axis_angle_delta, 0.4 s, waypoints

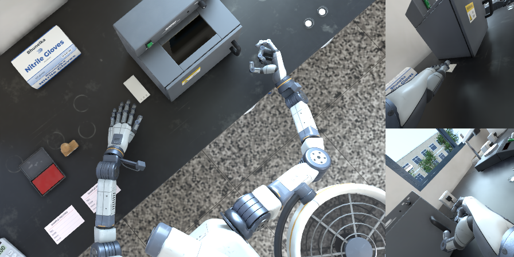R 415 -553 975, 86 50 -7, 50 -86 2, 32, tips 16 15 108, 16 80 109, 6 44 74, -10 40 66, -21 39 59. L 496 -65 873, 6 -27 -96, -71 66 -23, 29, tips 56 -104 74, 26 -141 101, 5 -154 102, -17 -145 97, -40 -123 85. Camera 244 -147 2298, 8 -6 -99, -65 -76 -1

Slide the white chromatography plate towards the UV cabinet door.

right position: 0.1 0.0 -0.1; rotation: 0.37 0.82 -0.43 0.6; gripper: 3.2; thumb: 0.0 0.0 0.0; index: 0.0 0.0 0.0; middle: 0.0 0.0 0.0; ring: 0.0 0.0 0.0; little: 0.0 0.0 0.0
left position: -0.4 -0.3 -1.5; rotation: 0.70 -0.58 -0.42 5.3; index: 0.0 -0.2 -0.3; little: 0.0 0.0 0.0
